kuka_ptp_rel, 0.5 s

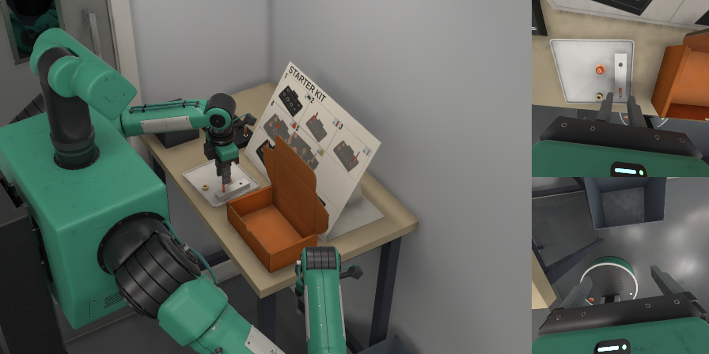R joints 32 41 -56 113 -132 95 -123, 460 -198 4, 0 0 -100, 0 -100 0, 110. L joints 31 45 -38 109 55 -103 34, 519 299 76, 0 0 -100, -13 -99 0, 26. Torso joints 745. Base. Camera -272 -1095 1436, 42 63 -65, 83 -56 0

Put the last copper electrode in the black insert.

L: PTP_REL {A1 -1.97, A2 -0.79, A3 -1.44, A4 -2.62, A5 -2.69, A6 3.60, A7 -1.29}
L: GRIP(19.4)
